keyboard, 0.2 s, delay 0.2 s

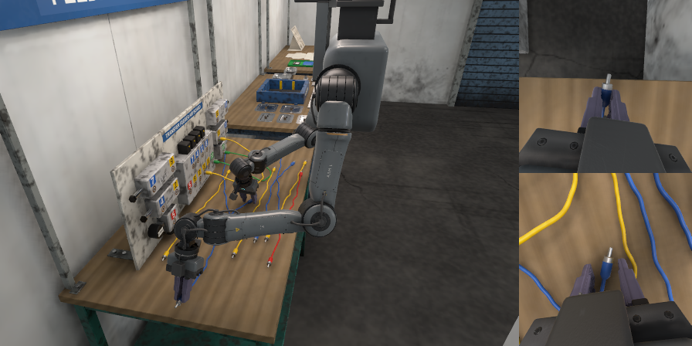R -58 849 1261, 13 93 35, 94 0 -35, 37. L -239 803 696, -14 92 -36, -93 0 36, 14. Base. Camera 871, -1 49 87, 100 2 0

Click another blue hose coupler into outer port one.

R> x37 L> x14
